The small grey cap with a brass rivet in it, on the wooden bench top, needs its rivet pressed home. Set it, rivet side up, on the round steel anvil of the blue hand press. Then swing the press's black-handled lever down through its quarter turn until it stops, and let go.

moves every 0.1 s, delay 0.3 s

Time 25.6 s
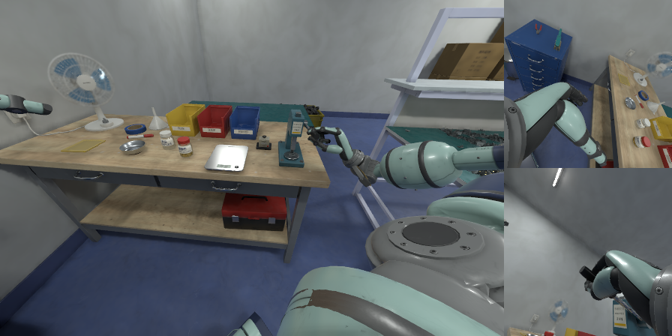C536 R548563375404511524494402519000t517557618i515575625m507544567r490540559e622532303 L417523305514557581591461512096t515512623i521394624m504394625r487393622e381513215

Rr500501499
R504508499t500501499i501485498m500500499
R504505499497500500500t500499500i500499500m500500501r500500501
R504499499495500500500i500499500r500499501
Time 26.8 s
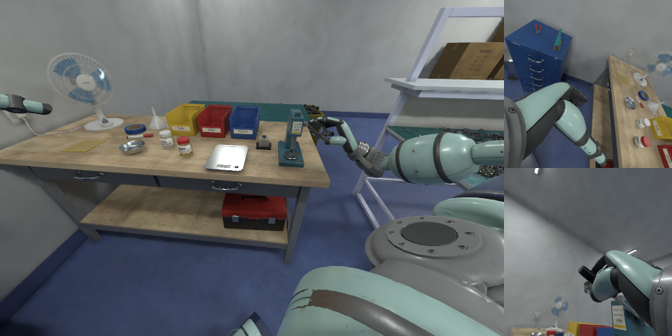C536 R549554376403515521494408538000t516548619i515583625m506544566r490541558e624526296 L417523305514557581591461512096t515512623i521394624m504394625r487393622e381513215

R526489491492500501500t500480501i501515498r500500503
R531490489490500501500t500487500i501510498
R535490487489500501500i500504499
R536489485489500501500i499495502
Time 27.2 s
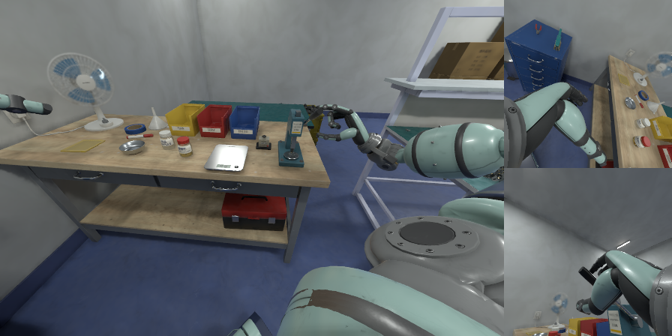C536 R556549374403516519495413549047t515511625i516603624m506544573r490540565e625520289 L417523305514557581591461512096t515512623i521394624m504394625r487393622e381513215

R535490485489500502500i499491502
R529491488491500501500i499491502
R521494492494500501500i500494501
R512497495497500500500i500497500 L501499499
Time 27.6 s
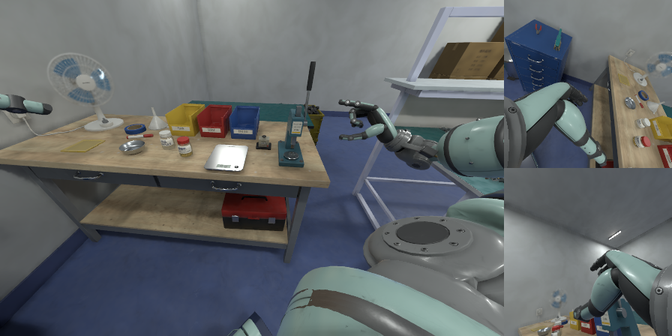C536 R571544368403518517497422563053t515505624i515602625m506544574r490540566e625512280 L417523305514557581591461512096t515512623i521394624m504394625r487393622e381513215

R505499497499500500500i500497500
Ri500497500
Ri500497500
hold
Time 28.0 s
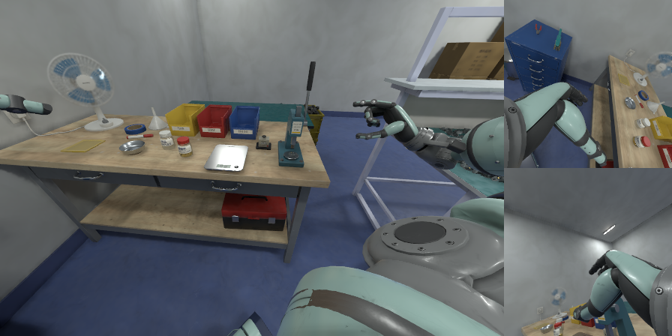C536 R577543366403518516497426567050t515504624i515596626m506544574r490540566e624509277 L417523305514557581591461512096t515512623i521394624m504394625r487393622e381513214

Ri500497500
hold
R501500500i500497500
hold
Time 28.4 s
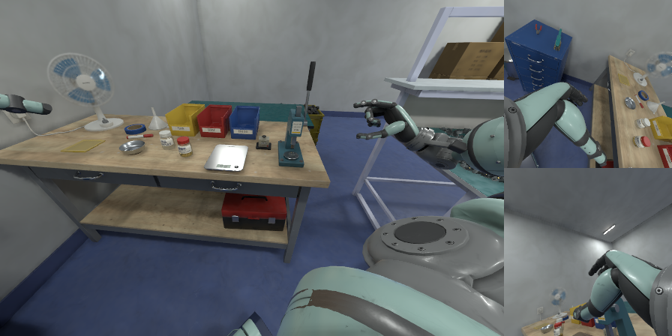C536 R577543366403518516497426567049t515504624i515592625m506544574r490540566e624509277 L417523305514557581591461512096t515512623i521394624m504394625r487393622e381513214

R501500500
hold
hold
hold
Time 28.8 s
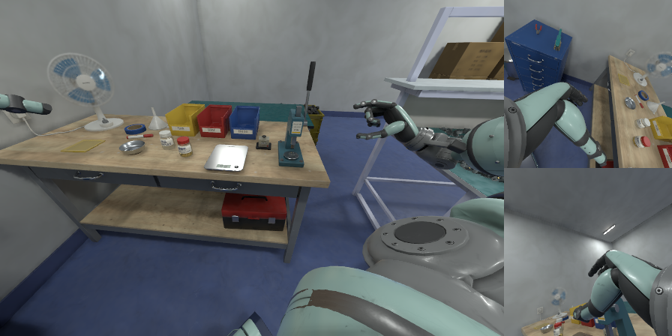C536 R577543366403518516497426567047t515504624i515589625m506544574r490540566e624509277 L417523305514557581591461512096t515512623i521394624m504394625r487393622e381513214

hold
hold
hold
hold
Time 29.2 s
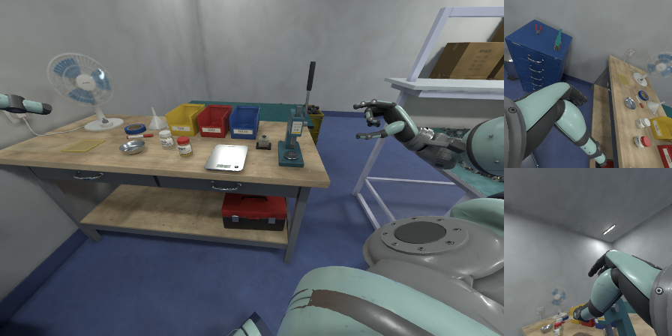C536 R577543366403518516497426567047t515504624i515589625m506544574r490540566e624509277 L417523305514557581591461512096t515512623i521394624m504394625r487393622e381513214

hold
hold
hold
hold
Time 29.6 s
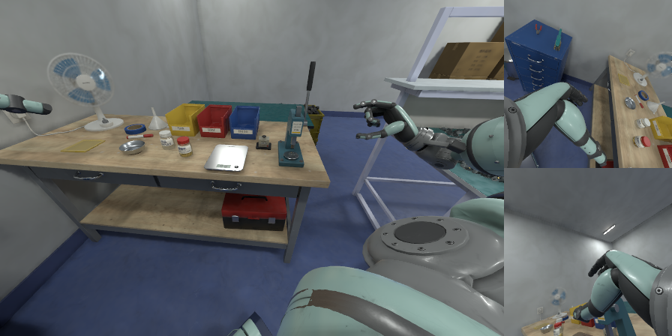C536 R577543366403518516497426567047t515504624i515589625m506544574r490540566e624509277 L417523305514557581591461512096t515512623i521394624m504394625r487393622e381513214

hold
hold
hold
hold
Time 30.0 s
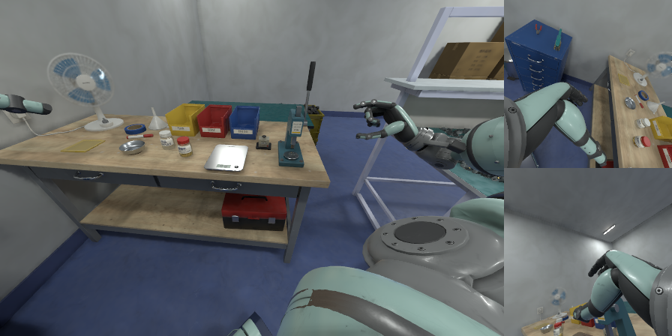C536 R577543366403518516497426567047t515504624i515589625m506544574r490540566e624509277 L417523305514557581591461512096t515512623i521394624m504394625r487393622e381513214

hold
hold
hold
hold
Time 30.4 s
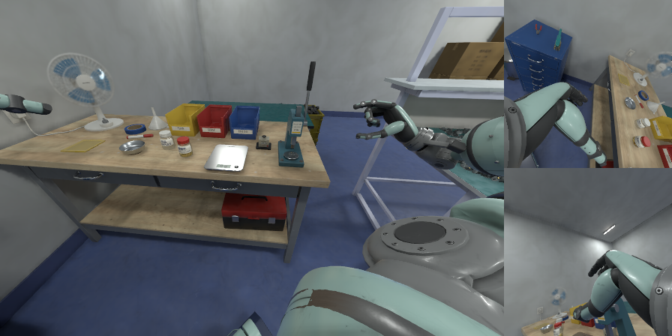C536 R577543366403518516497426567047t515504624i515589625m506544574r490540566e624509277 L417523305514557581591461512096t515512623i521394624m504394625r487393622e381513214

done
